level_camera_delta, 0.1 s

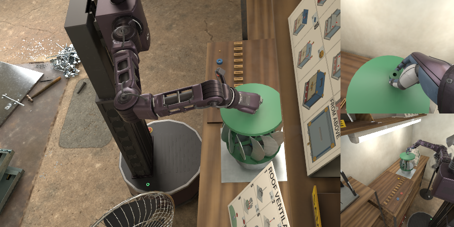R 85 1047 844, 14 88 45, 96 -2 -26, 12, tips 14 22 104, 13 56 105, 6 38 53, -8 36 47, -18 35 43. Base. Camera 1356, -14 77 62, 98 18 0

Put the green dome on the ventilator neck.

R500505500500500500488t502514496i502487496m500500500r500500500l500500500
